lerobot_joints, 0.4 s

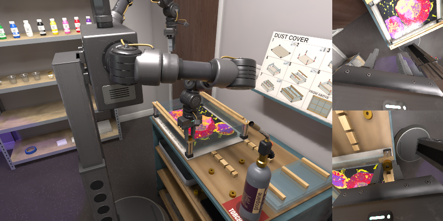R joints 83 18 -117 124 -69 -22 98, 353 -145 971, 0 0 -100, -99 -11 0, 25. L joints 142 38 -130 119 -68 33 -54, 451 301 1304, 0 0 -100, -60 -80 0, 50. Torso joints 915. Base. Camera -41 -902 1588, 30 82 -48, 93 -36 -3
{"right_j1.pos": 83.1, "right_j2.pos": 17.5, "right_j3.pos": -117.2, "right_j4.pos": 124.2, "right_j5.pos": -68.6, "right_j6.pos": -21.8, "right_j7.pos": 97.5, "right_grip.pos": 23, "left_j1.pos": 142.2, "left_j2.pos": 37.6, "left_j3.pos": -130.0, "left_j4.pos": 118.6, "left_j5.pos": -67.7, "left_j6.pos": 32.5, "left_j7.pos": -53.7, "left_grip.pos": 45, "t1.pos": 914.5, "forward.pos": 0.0, "left.pos": 0.0, "turn_left.pos": 0.0}

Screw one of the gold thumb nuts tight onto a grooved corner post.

{"right_j1.pos": 82.0, "right_j2.pos": 18.0, "right_j3.pos": -115.6, "right_j4.pos": 124.2, "right_j5.pos": -70.4, "right_j6.pos": -21.9, "right_j7.pos": 139.6, "right_grip.pos": 36, "left_j1.pos": 142.3, "left_j2.pos": 37.6, "left_j3.pos": -130.0, "left_j4.pos": 118.6, "left_j5.pos": -67.7, "left_j6.pos": 32.6, "left_j7.pos": -53.7, "left_grip.pos": 45, "t1.pos": 914.2, "forward.pos": 0.0, "left.pos": 0.0, "turn_left.pos": 0.0}
